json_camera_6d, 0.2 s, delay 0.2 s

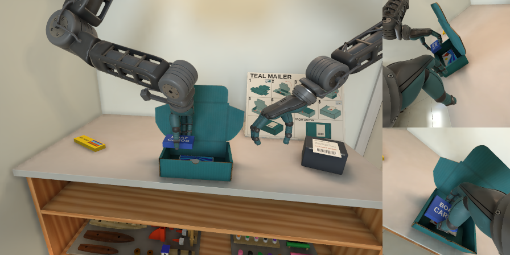R -38 36 671, -2 93 36, 9 -35 93, 55, tips 16 9 125, 20 79 125, 4 79 125, -12 79 122. L 237 34 644, -2 93 36, 100 5 -8, 71, tips 15 -4 125, 21 -89 126, 4 -90 126, -13 -90 121. Base. Camera 387, 2 -93 -36
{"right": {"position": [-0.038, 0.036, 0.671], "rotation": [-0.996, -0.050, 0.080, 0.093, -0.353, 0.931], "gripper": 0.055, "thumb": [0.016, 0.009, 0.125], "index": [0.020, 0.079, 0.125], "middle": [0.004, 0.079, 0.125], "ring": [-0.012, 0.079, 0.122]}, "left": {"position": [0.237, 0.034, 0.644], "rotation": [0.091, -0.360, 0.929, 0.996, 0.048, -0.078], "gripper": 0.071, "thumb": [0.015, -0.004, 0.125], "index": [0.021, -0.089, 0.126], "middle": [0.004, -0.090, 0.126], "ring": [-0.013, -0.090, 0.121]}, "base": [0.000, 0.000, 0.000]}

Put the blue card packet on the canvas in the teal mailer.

{"right": {"position": [0.010, 0.034, 0.691], "rotation": [-0.995, -0.048, 0.084, 0.095, -0.352, 0.931], "gripper": 0.040, "thumb": [0.015, 0.028, 0.123], "index": [0.021, 0.068, 0.124], "middle": [0.004, 0.074, 0.124], "ring": [-0.013, 0.076, 0.121]}, "left": {"position": [0.237, 0.034, 0.644], "rotation": [0.090, -0.360, 0.929, 0.996, 0.049, -0.078], "gripper": 0.070, "thumb": [0.015, -0.004, 0.125], "index": [0.021, -0.089, 0.126], "middle": [0.004, -0.090, 0.126], "ring": [-0.013, -0.089, 0.122]}, "base": [0.000, 0.000, 0.000]}
